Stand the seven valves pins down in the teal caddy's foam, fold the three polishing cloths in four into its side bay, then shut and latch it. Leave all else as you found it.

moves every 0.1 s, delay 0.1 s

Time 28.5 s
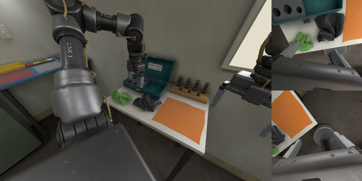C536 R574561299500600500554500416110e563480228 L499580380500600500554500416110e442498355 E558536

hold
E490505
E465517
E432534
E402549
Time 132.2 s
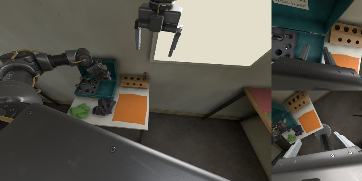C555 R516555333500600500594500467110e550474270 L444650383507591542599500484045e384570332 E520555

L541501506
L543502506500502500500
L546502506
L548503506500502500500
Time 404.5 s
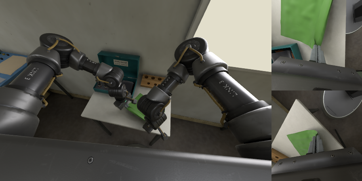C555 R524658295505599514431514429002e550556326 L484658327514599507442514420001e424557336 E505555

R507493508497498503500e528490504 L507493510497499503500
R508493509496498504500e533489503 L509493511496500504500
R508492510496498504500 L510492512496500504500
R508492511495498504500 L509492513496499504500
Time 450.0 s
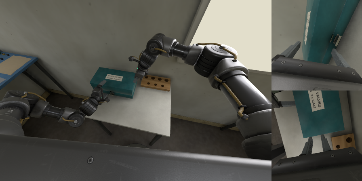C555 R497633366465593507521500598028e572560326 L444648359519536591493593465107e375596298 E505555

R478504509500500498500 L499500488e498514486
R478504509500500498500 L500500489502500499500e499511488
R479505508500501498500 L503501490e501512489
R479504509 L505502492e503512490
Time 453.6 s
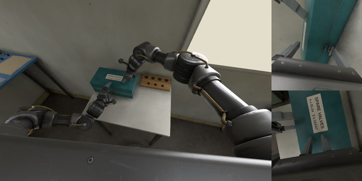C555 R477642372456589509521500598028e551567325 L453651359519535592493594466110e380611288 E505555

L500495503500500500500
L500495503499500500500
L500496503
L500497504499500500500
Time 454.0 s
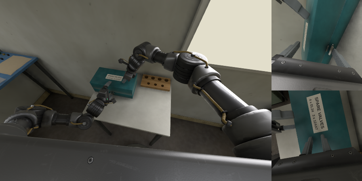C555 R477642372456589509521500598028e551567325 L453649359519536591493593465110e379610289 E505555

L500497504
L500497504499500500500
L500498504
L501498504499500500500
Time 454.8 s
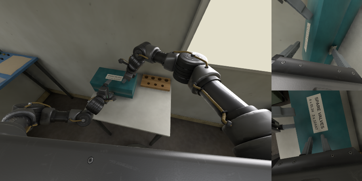C555 R477642372456589510521500598028e551567325 L453647361519538590492593463110e378608291 E505555

L501500504
hold
hold
hold
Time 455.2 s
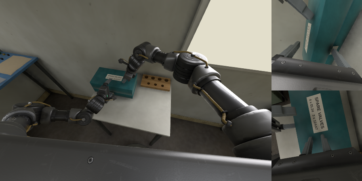C555 R477642372456589510521500598028e551567325 L454647362519538591492593463110e378607292 E505555

hold
L500501502
L500500503
L501500504
L501500504
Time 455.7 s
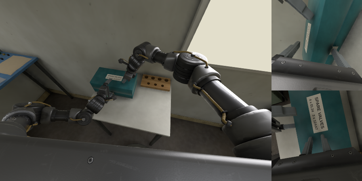C555 R477642372456589510521500598028e551567325 L454647362519538591492593463110e378607292 E505555

L501501504
L500500505
L500500506
hold
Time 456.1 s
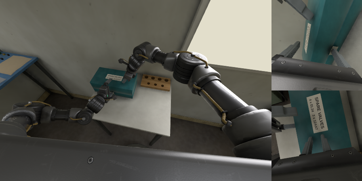C555 R477642372456589510521500598028e551567325 L454647363519538590492592462110e378607292 E505555

hold
hold
L500499503
L499499502
R500505500500500500504 L499499500
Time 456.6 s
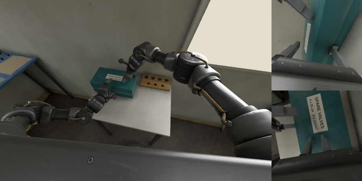C555 R477642372456589510521500598028e551567325 L454647363519539590492592462110e378607292 E505555

R501504499 L499499499
R502502499500500499507 L499499497
R504499498 L499499497
R505495497499500499511 L500498497
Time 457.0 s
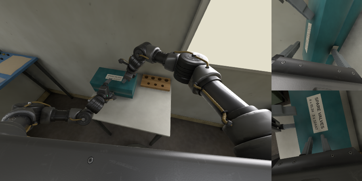C555 R477642372456589510521500598028e552567325 L454646362519538591493593463110e378607291 E505555

R506491497499500499500 L500496498
R506488496500500499515 L501494498
R506487496500500499500 L500492499
R506487496500500499503 L500491500e499496504
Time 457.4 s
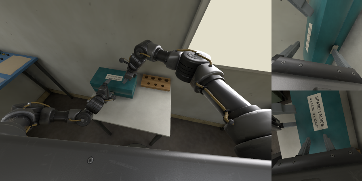C555 R479639371457590509521500598043e554565325 L453645361519538591493593463110e378607290 E505555

R506487497 L500491500
R506489497500499499504 L500493500
R505491498499500499500 L500495500
R503493498499500499500
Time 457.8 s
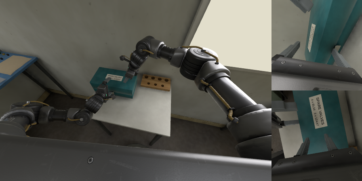C555 R482634369458590509521500598050e558562326 L453642361519538591493593463110e377606291 E505555

hold
hold
hold
hold
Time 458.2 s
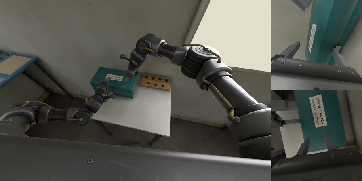C555 R482632369459591508521500598050e559561326 L453641361519538591493593463110e377606292 E505555

L500500501
L501500503
L501500505
L502500505
L502500505
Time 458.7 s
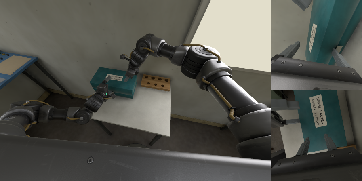C555 R482632369459591508521500598050e559561326 L454641362519538591493593463110e377606292 E505555

L501500505
L501500504
L501499503
hold
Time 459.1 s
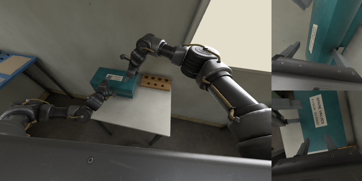C555 R482632369459591508521500598050e558561326 L454641364519538591493593463110e378605293 E505555

R501499500
L500498501
L500498501
L500497501
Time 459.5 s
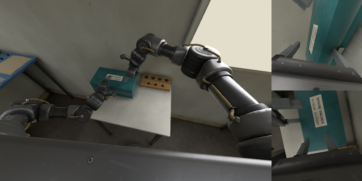C555 R483632369459591508521500598050e559561326 L454641364519538591492593463110e378605294 E505555

L500497501
hold
L500498501
hold
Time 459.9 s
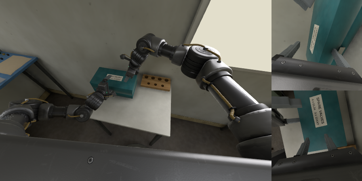C555 R483632369459591508521500598050e559561326 L454640364519538590492592463110e377604294 E505555

hold
hold
R504499495500500499506 L500500498
R509497491500500499512e513495502 L499499496500500500500
R514496487500500498500e519495501 L499499493
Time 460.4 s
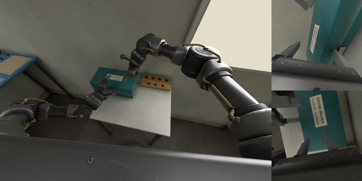C555 R483632368460591508521500598050e559561326 L454640364519538591493593463110e377604294 E505555

R517495484500500498506 L498498491
R518494481499500497500 L497498490499500501500
R519493480499500497507 L496497490
R520493480499500497500 L495496489498500500500
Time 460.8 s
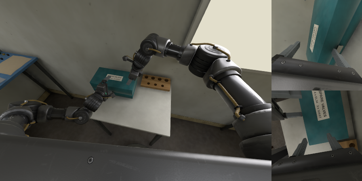C555 R489630362462592508521500598068e567560327 L453639361519539590492592462110e376605292 E505555

R522494478499500497505 L494496488498500500500
R523493477499500497500e524493498 L492494487498500501500
R523492477499500497507e523486498 L490493486497500501500
R523492476499500497500e522484498 L488491484497500501500
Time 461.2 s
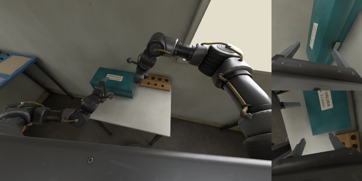C555 R497628354466594508521500598080e576558326 L451638356519541589491591460110e374604289 E505555

R522493476499499496505e520482497 L486491484496500501500
R521493477499499497500e518484497 L485490484496500501500e488490494
R521493479499500497506e518484497 L485489485496500501500
R520493480499500497500e516485496 L486489485496500501500e492488496
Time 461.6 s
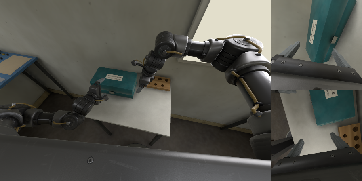C555 R506624345470595507521499598092e585551325 L446633350518546587490589455110e369601286 E505555

R519495481498500497506e513485496 L486491486496500501500e487488491
R517494483499500497500e513487497 L487491487496500500500
R514495485499500498506e512492497 L487492489497500500500
R512496487499500498500e508494497 L490494490497500501500
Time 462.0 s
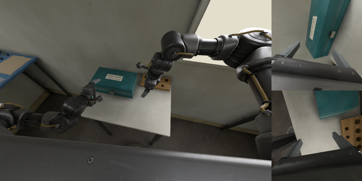C555 R513622338473596506521500598104e590546324 L440630345518551584489586451110e363596283 E505555

R510497490 L493496493
R506498495 L497497496
L499498499
hold
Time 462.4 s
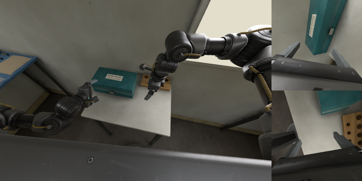C555 R517620334475597505521500598110e594544323 L437628342518553583489585448110e360593281 E505555

hold
hold
hold
hold
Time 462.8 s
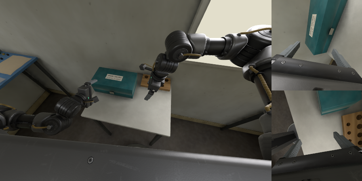C555 R517621334475597505521500598110e594544323 L437628342518553583489585448110e361593281 E505555

hold
hold
hold
hold
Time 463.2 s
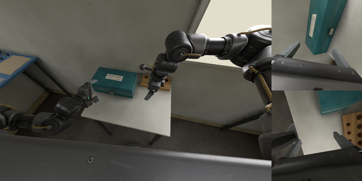C555 R517621334475597505521500598110e594544323 L437628342518553583489585448110e361593281 E505555

hold
hold
hold
hold
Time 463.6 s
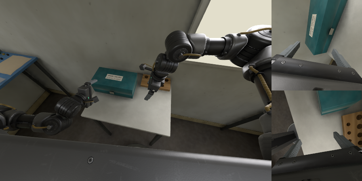C555 R517621334475597505521500598110e594544323 L437628342518553583489585448110e361593281 E505555

done
